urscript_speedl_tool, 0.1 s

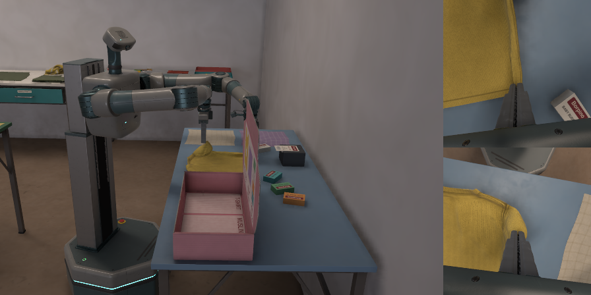R -75 665 1916, 0 99 11, -2 -11 99, 2. L 155 708 1892, -1 99 11, -1 -11 99, 2. Base. Camera 752, 1 34 94, 100 -3 0

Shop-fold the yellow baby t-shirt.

speedl(in_tool([0.005, -0.073, -0.040, -0.12, 0.03, 0.00]), a=5) # right
rq_move(249) # right
speedl(in_tool([-0.003, -0.023, -0.012, -0.14, 0.01, 0.00]), a=5) # left
rq_move(248) # left
set_base([0.000, 0.000, 0.00])
